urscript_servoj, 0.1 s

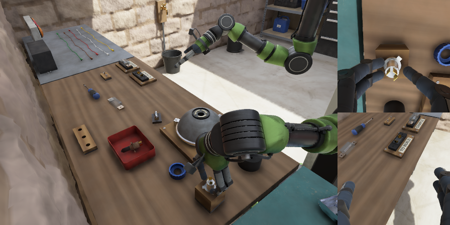R joints 32 -6 125 40 -73 78, 530 -430 164, 62 -44 -65, -57 -82 0, 126, tips 0 -75 146, 12 74 147, -12 74 147. L joints 5 24 86 38 -95 116, 629 199 83, 0 0 -100, 37 -93 0, 30, tips 0 24 145, 12 -23 146, -12 -23 146. Torso joints 629. Camera 782 540 589, -13 -79 -59, -98 21 -7
servoj([0.5632, -0.1007, 2.1841, 0.6964, -1.2727, 1.3660]) # right
rq_move(0) # right
set_thumb([0.000, -0.075, 0.146]) # right
set_index([0.012, 0.074, 0.147]) # right
set_middle([-0.012, 0.074, 0.147]) # right
servoj([0.0858, 0.4212, 1.5036, 0.6677, -1.6599, 2.0189]) # left
rq_move(194) # left
set_thumb([0.000, 0.024, 0.145]) # left
set_index([0.012, -0.023, 0.146]) # left
set_middle([-0.012, -0.023, 0.146]) # left
set_torso([0.629])

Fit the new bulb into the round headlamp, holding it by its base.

servoj([0.0900, 0.4804, 1.4105, 0.7275, -1.8235, 1.7705]) # left
rq_move(193) # left
